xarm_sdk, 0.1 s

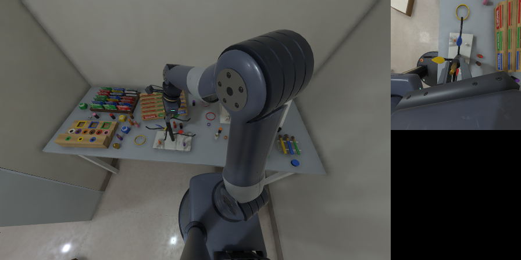R 399 285 249, -8 29 -95, 96 28 0, 21. Base. Camera 10 153 742, 54 -1 -84, -1 -100 0
arm.set_servo_cartesian([398.9, 285.0, 249.5, 179.8, -17.8, 106.2])
arm.set_gripper_position(166)
base.move(0.0, 0.0, 0.0)

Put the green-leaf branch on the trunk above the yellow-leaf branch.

arm.set_servo_cartesian([398.3, 285.0, 249.9, 179.9, -17.8, 106.2])
arm.set_gripper_position(266)
base.move(0.0, -0.1, 0.0)
